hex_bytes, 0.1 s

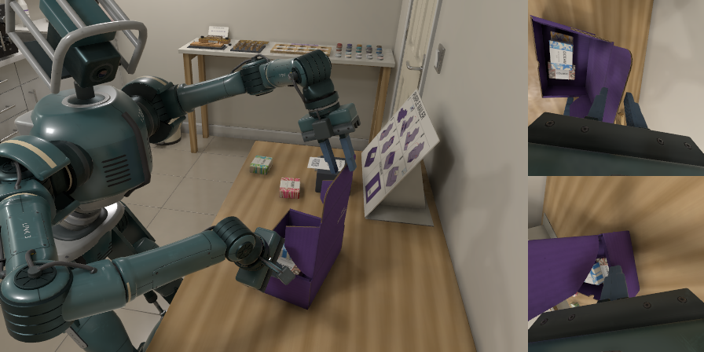R 42 618 660, 42 79 44, -37 60 -71, 0. L 170 412 762, 36 91 -20, 81 -41 -42, 30. Base. Camera 706, 1 50 87, 100 -1 0

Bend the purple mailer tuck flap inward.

7FB82883E800800800FF68047F984481680D806FF9800800800
